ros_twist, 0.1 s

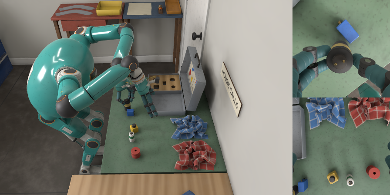R 508 -421 245, 40 -1 -92, -4 -100 -1, 126, tips 0 -75 146, 12 74 147, -12 74 147. L 368 -215 78, 12 -13 -98, -73 -68 0, 28, tips 0 22 145, 12 -23 147, -12 -22 146. Base. Camera 461 -1264 1014, 1 75 -66, 100 -4 -2

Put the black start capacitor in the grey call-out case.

right_twist: {linear: {x: 0.000, y: 0.000, z: 0.000}, angular: {x: 0.00, y: 0.00, z: 0.00}}
right_gripper: {position: 0.126}
right_thumb: {thumb_x: 0.000, thumb_y: 0.000, thumb_z: 0.000}
right_index: {index_x: 0.000, index_y: 0.000, index_z: 0.000}
right_middle: {middle_x: 0.000, middle_y: 0.000, middle_z: 0.000}
left_twist: {linear: {x: 0.081, y: 0.073, z: 0.100}, angular: {x: 0.00, y: 0.00, z: 0.00}}
left_gripper: {position: 0.013}
left_thumb: {thumb_x: 0.000, thumb_y: 0.000, thumb_z: 0.000}
left_index: {index_x: 0.000, index_y: 0.000, index_z: 0.000}
left_middle: {middle_x: 0.000, middle_y: 0.000, middle_z: 0.000}
cmd_vel: {linear: {x: 0.000, y: 0.000}, angular: {z: 0.00}}
